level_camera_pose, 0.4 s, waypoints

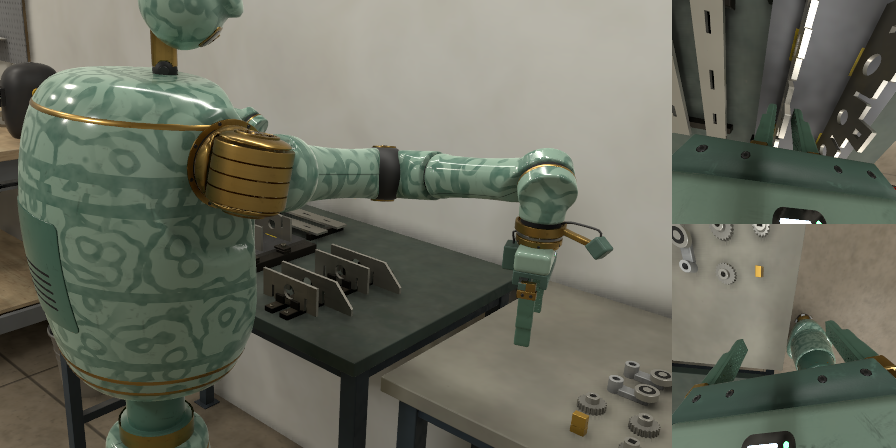R 295 461 958, 0 100 0, -38 0 -92, 110. L -202 560 1791, 1 100 0, -68 1 -73, 22. Base. Camera 650, 1 32 95, 100 -3 0
R574615489500600500462500408110 L449640698501600500432501427022 B500500500

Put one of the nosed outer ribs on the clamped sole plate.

L451628695500600500439500421022
